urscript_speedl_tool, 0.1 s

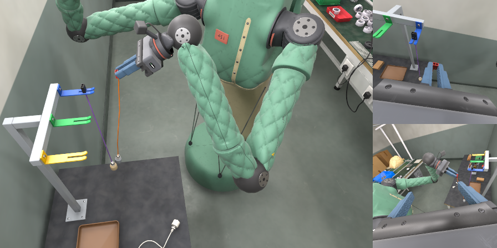R -245 303 840, 62 37 -69, -76 5 -65, 110. L -175 478 578, -85 52 -10, -9 4 99, 13. Camera 978, 1 77 63, 100 -1 0

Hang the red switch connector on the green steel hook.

speedl(in_tool([0.000, 0.004, 0.002, 0.00, 0.00, 0.00]), a=5) # right
rq_move(0) # right
speedl(in_tool([0.045, -0.199, -0.012, 0.02, 0.02, -0.15]), a=5) # left
rq_move(255) # left
